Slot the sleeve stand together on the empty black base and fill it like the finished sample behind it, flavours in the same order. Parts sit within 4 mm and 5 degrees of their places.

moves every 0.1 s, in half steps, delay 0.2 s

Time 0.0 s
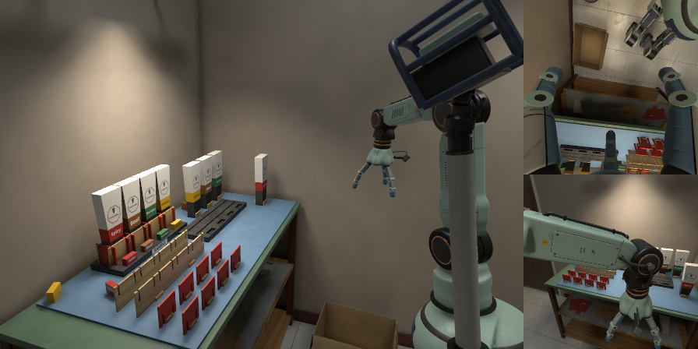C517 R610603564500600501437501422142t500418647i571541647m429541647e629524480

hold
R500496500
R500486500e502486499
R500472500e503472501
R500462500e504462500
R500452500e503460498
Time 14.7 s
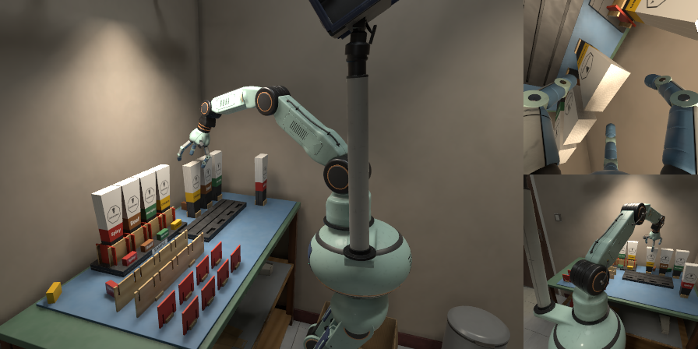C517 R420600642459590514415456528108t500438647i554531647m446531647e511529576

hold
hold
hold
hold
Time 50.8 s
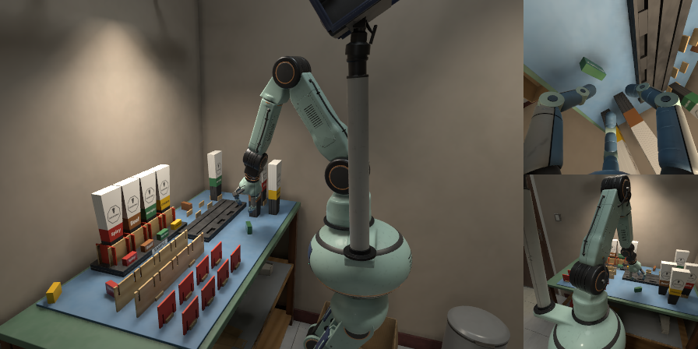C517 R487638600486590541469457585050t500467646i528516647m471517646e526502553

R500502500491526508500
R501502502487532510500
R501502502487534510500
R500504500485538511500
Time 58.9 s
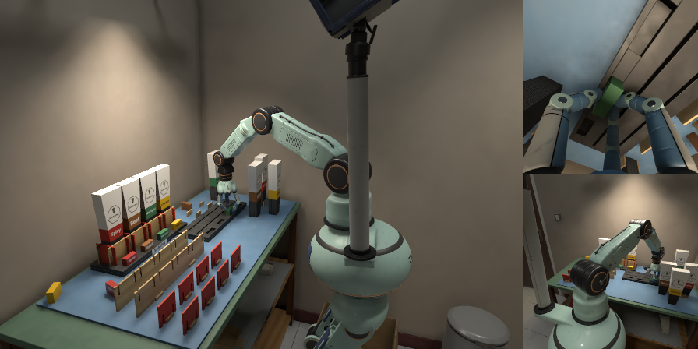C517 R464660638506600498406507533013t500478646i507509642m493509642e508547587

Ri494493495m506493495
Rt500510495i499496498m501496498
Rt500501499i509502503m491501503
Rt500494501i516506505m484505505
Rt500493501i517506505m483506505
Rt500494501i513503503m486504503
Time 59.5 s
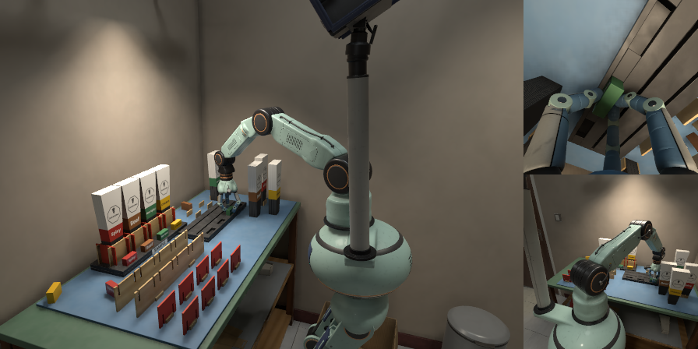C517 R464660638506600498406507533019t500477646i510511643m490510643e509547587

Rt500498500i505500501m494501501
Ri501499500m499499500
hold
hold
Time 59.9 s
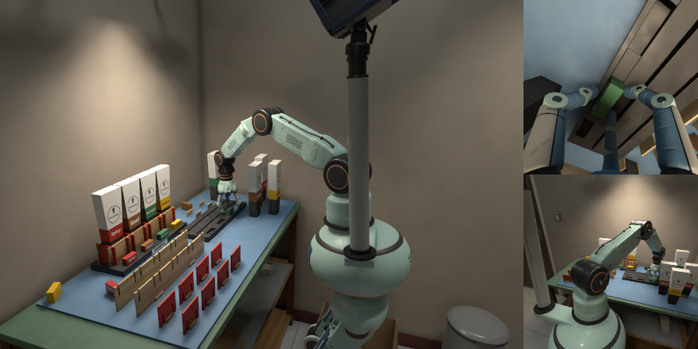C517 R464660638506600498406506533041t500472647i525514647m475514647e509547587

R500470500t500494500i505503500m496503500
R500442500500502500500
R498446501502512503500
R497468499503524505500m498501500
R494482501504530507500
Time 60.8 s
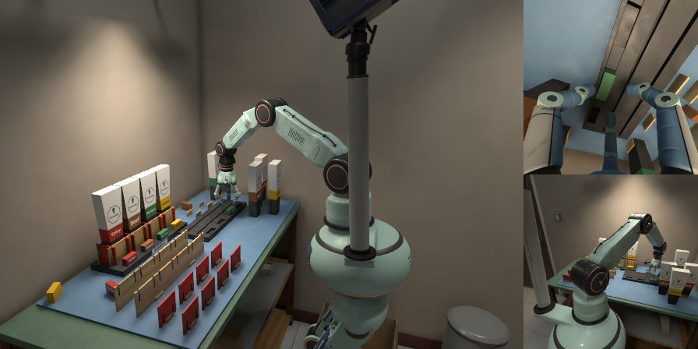C517 R462648639500600501416500555052t500466647i529517647m471517647e512538584

R473488509504556516500
R469488511502564520500
R467490512500566521500
R466490512497568520500
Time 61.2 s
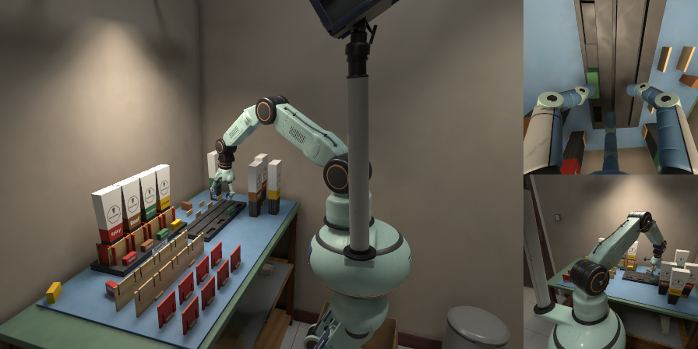C517 R456645641491599506444490582052t500466647i529517647m471517647e512536583

R463492512496568521500
R463494512495566524500
R463494512493566525500
R463496512491566526500
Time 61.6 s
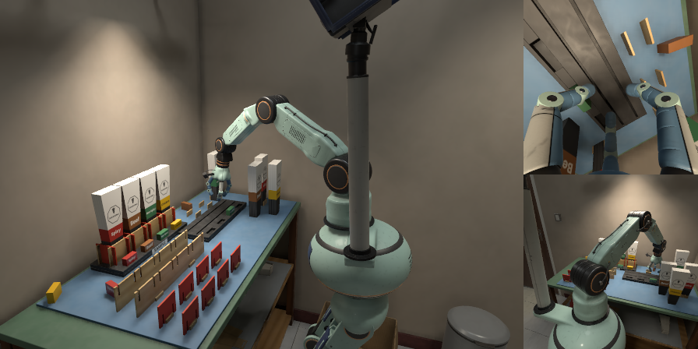C517 R448643643480597510493488599052t500466647i529517647m471517647e512536583

R461498513490566526500
R461498513485566527500
R461496513484562528500
R461498513484562529500
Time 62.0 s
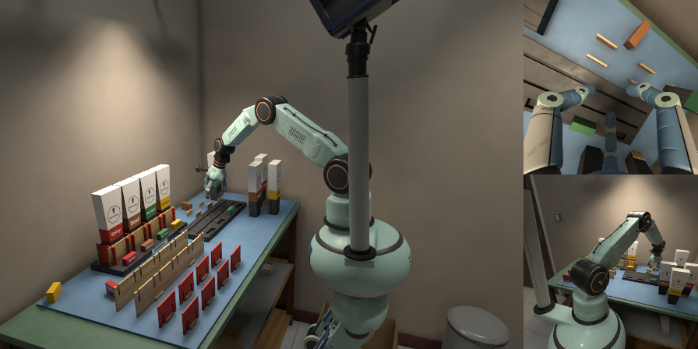C517 R440642646468593516543499590052t500466647i529517647m471517647e511537583

R461500513483562530500
R461502513478560531500
R461504513477560532500
R461506513477558532500
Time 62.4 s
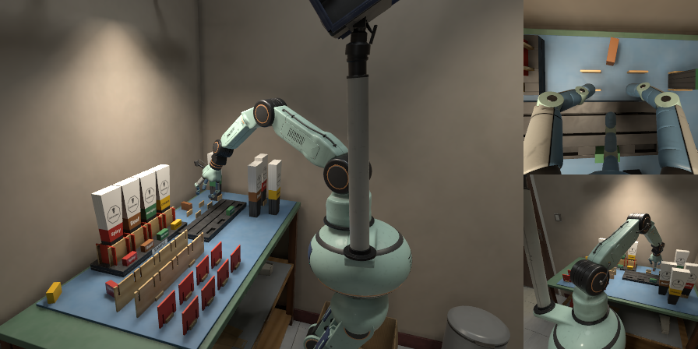C517 R431642649457588522577523560052t500466647i529517647m471517647e509540584

R461510513475556533500
R464512513476550530500
R468514513476546530500
R472518511476540527500
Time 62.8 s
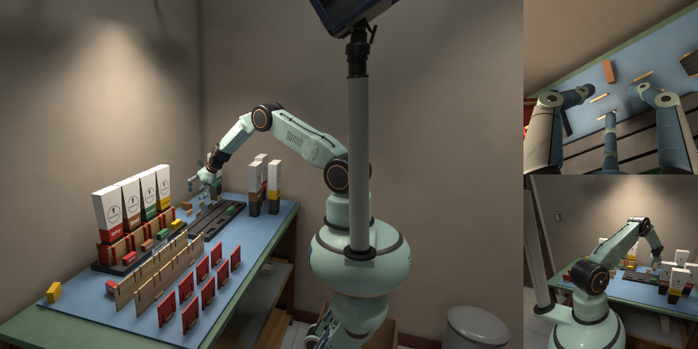C517 R423643652447581526585550517052t500466647i529517647m471517647e507545585

R472524511478538526500
R472532511480534525500
R476542511481530522500
R482538508487520514500
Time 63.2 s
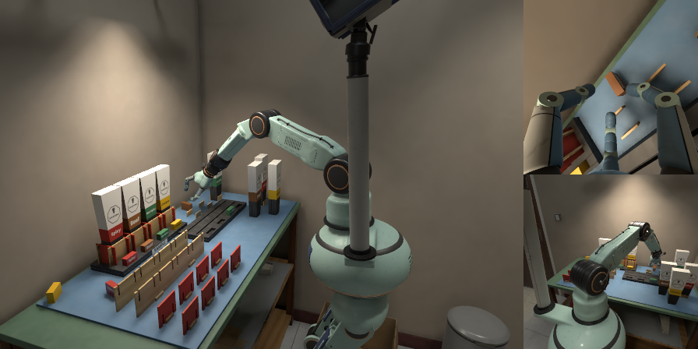C517 R416648655440574530573566483052t500466647i529517647m471517647e505553586

R489524504
R494510501
R498504501
hold
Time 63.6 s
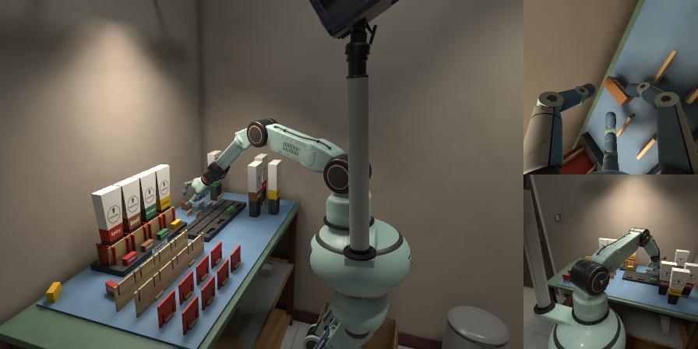C517 R413655656437571531565570469052t500466647i529517647m471517647e504560587

hold
R501472502512486493500
R499444503527472487500
R501434502538460481500
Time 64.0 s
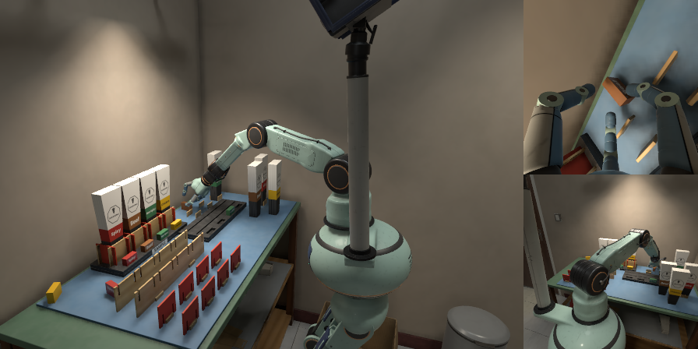C517 R413653657438572531567570474052t500466647i529517647m471517647e504558587

R501444502543454478500
R499452503545450474500
R501464502547450473500
R501472502545450474500
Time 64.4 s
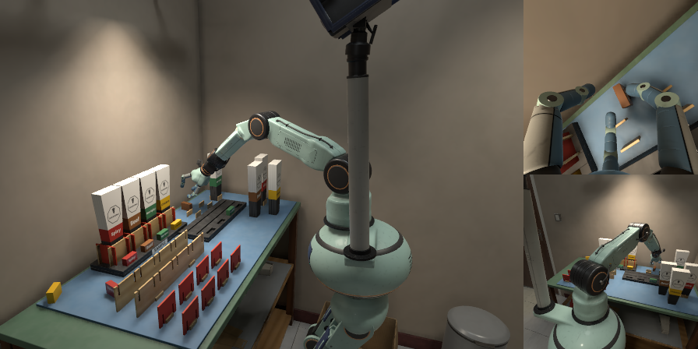C517 R413640657439572533579559519052t500466647i529517647m471517647e505550585

R499478503544452475500
R499482503542454476500
R500488500538458478500
R500494500530466483500
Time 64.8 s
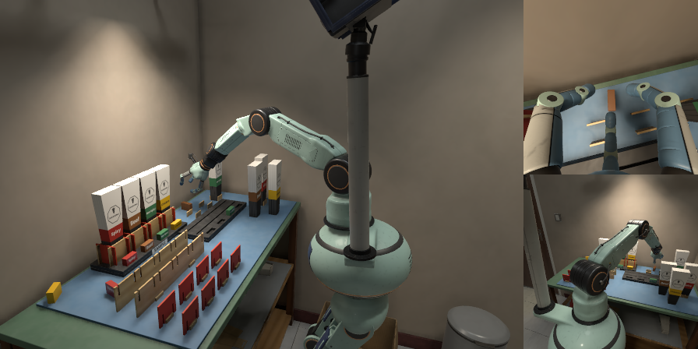C517 R413635658440572535572530562052t500466647i529517647m471517647e506547584

R498496501524474486500
R498498501520478486500
R500496500518478487500
R501498502517482490500
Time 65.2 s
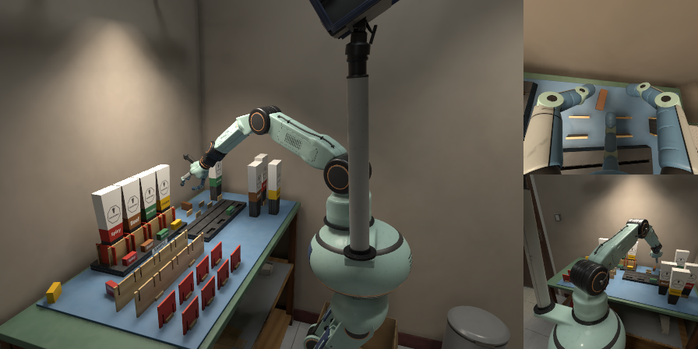C517 R413634658441572536559508580052t500466647i529517647m471517647e506546583

R501498502516484491500
R500498500514484492500
R500498500512486493500
R500500500512488493500
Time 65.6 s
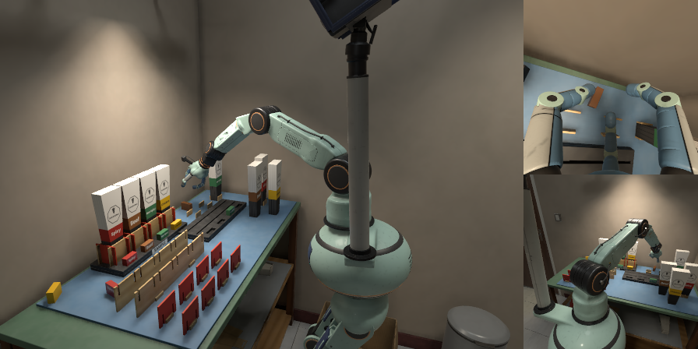C517 R413633658441572537548494588052t500466647i529517647m471517647e506546583

R498500501511488491500
R498498501509488492500
R500500500510488494500
R501500502512488493500
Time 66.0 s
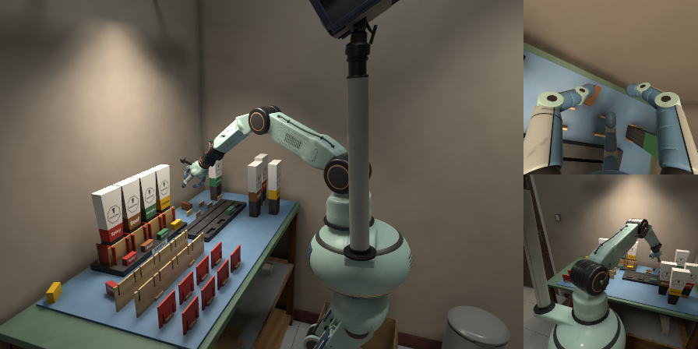C517 R413633658442572538539484591052t500466647i529517647m471517647e505546583

R500500500512486493500
R500500500509486492500
R501500502509488492500
R501500502512488493500
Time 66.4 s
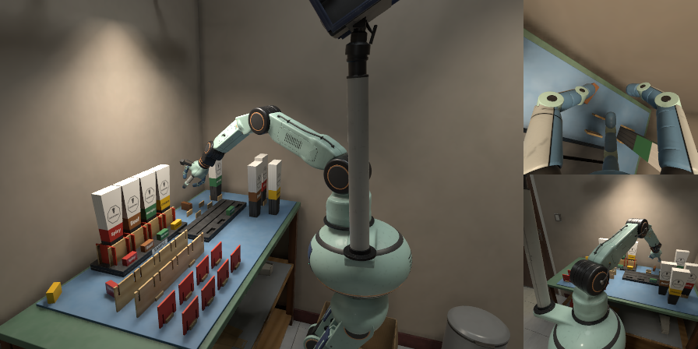C517 R413633658442572538528474592052t500466647i529517647m471517647e505546583

R500500500512488493500
R499500498511488491500
R500500500511486491500
R500500500510486494500
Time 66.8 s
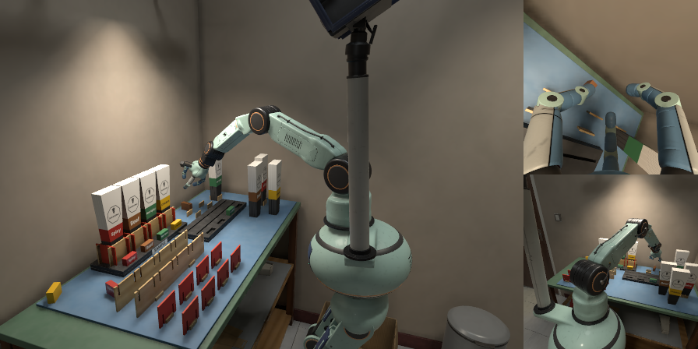C517 R413633658443572539518465592052t500466647i529517647m471517647e505546582

R498500501510488494500
R498500501511488491500
R500500500513486490500
R500502500514484492500
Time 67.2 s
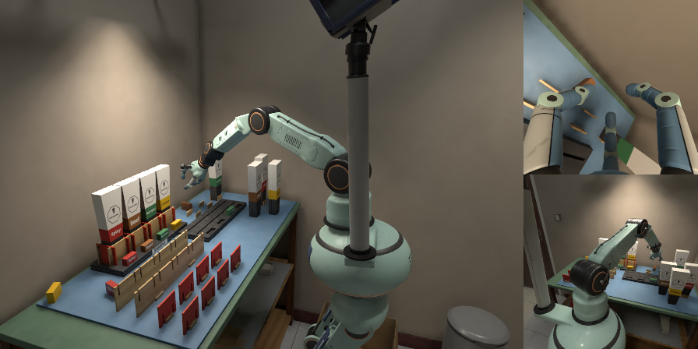C517 R413633658443572539507457590052t500466647i529517647m471517647e505546582

R500502500514484492500
R500502500513484490500
R500500500513484490500
R500502500513484490500
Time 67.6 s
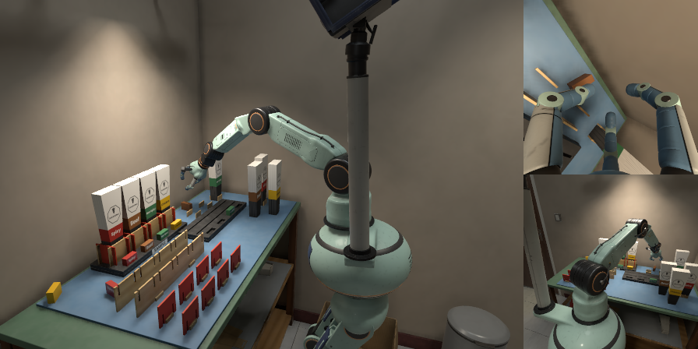C517 R413633658443572540493448585052t500466647i529517647m471517647e505546582

R500502500515484489500
R500502500518480487500
R498502501520476486500
R498502501521474484500
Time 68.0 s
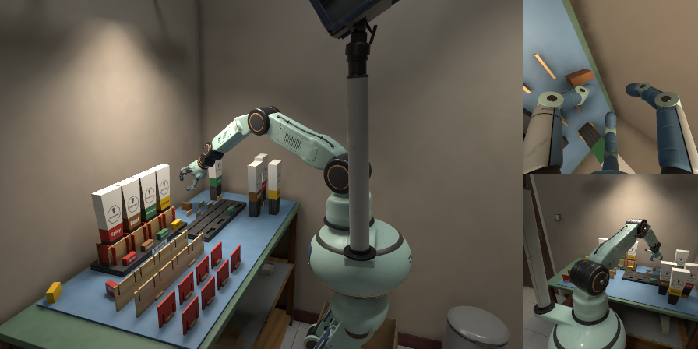C517 R413634658444572541478439576052t500466647i529517647m471517647e505546582

R500504500522474483500
R500506500526470481500
R500506500529466479500
R498506501531462478500
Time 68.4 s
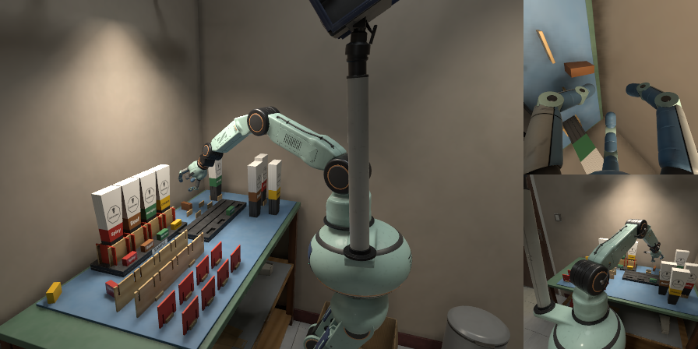C517 R412634659445572542455432558052t500466647i529517647m471517647e504547582

R498506501530464476500
R500504500521476484500
R500502500
hold
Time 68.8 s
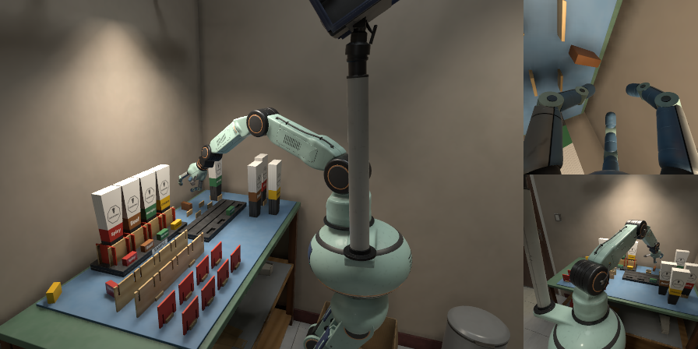C517 R412636659446572543434432530052t500466647i529517647m471517647e503548582

hold
R500502500515480487500
R498506501534458474500
R498510501541450467500
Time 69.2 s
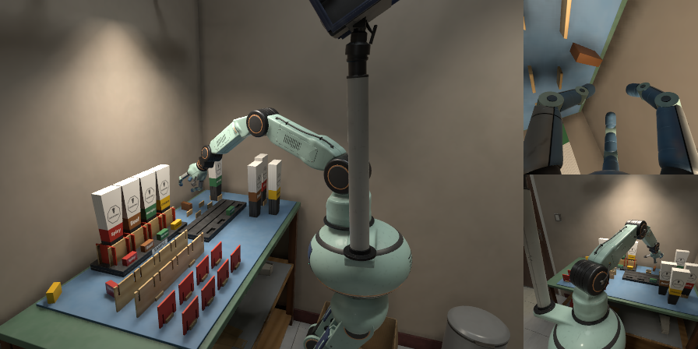C517 R412636659446572543429433523052t500466647i529517647m471517647e503548582

R498512501540450466500
R498512501540450466500
R498512501540450466500
R498512501540448466500
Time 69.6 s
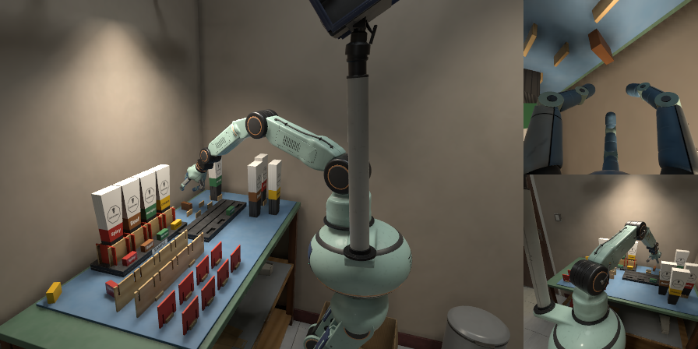C517 R412638659447572545415454475052t500466647i529517647m471517647e502550581

R500512500540450466500
R500514500539450464500
R497514499539450464500
R497514499539448464500
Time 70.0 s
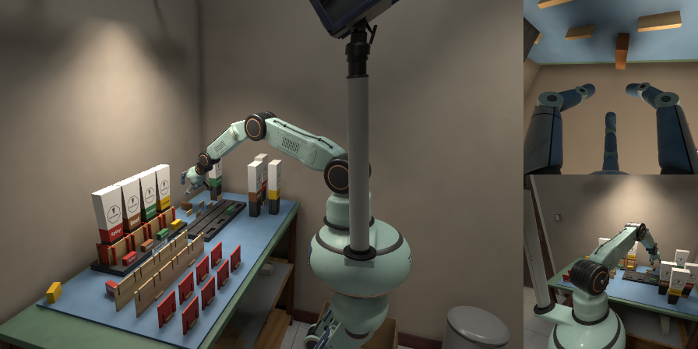C517 R412641659449572547425490435052t500466647i529517647m471517647e501552581

R497514499539450464500
R498514501538450462500
R498514501538450462500
R498514501537450463500
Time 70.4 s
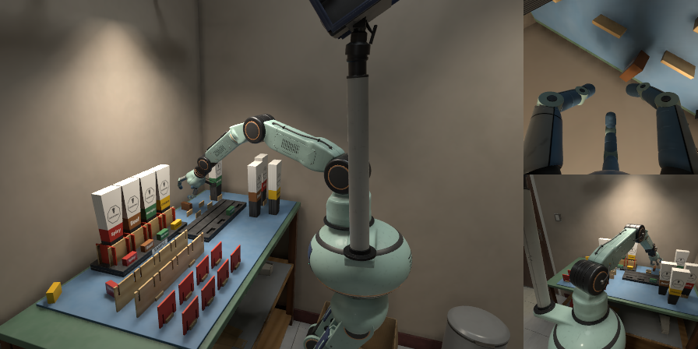C517 R411644659451572549457530414052t500466647i529517647m471517647e500554581

R499518498538448462500
R499518498537450463500
R498518497536452461500
R498516497534454462500
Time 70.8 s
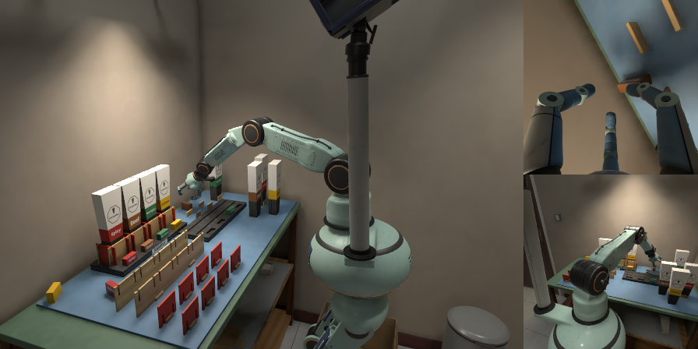C517 R411648659452571551503559419052t500466647i529517647m471517647e499557580

R498518497531456466500
R499524494525466475500
R500528491517478481500
R499518494508490491500
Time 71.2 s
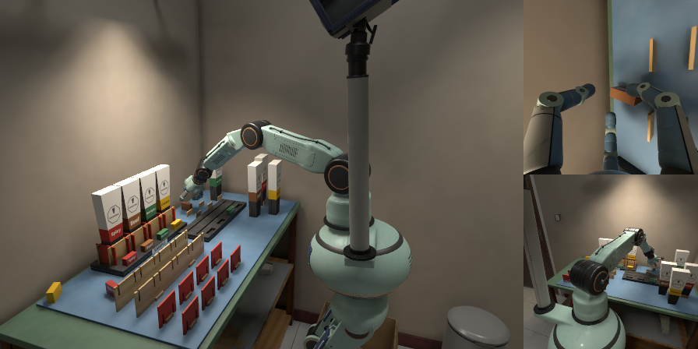C517 R411652658454571553541570442052t500466647i529517647m471517647e498560580

hold
hold
R502500499
hold
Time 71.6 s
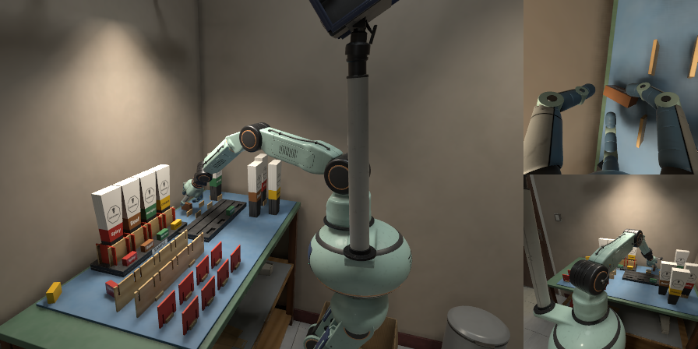C517 R410654657454571553547570447052t500466647i529517647m471517647e497562579

R500500500
R498502501t500506500i494496500m506497500
R496516505498498501500t500512500i489493500m511494500
R491528508t500512500i488493500m511494500
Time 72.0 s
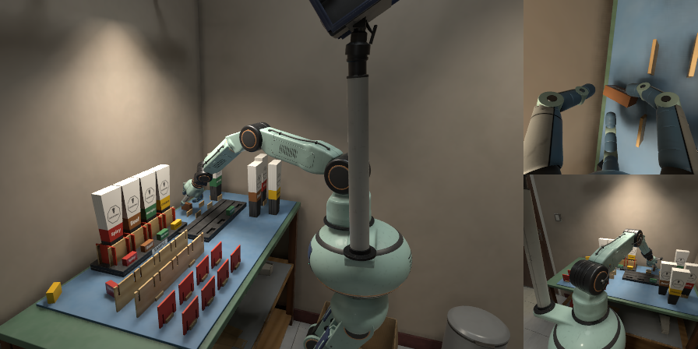C517 R410654657454571553547570446049t500467647i528516647m472516647e497562579

R492534509t500504500i497499499m502499499
R492530507t500506498i492496497m508495497
R496518505t500504500i497498500m504498500
R497504502501500502500t500505499i493496498m506496498
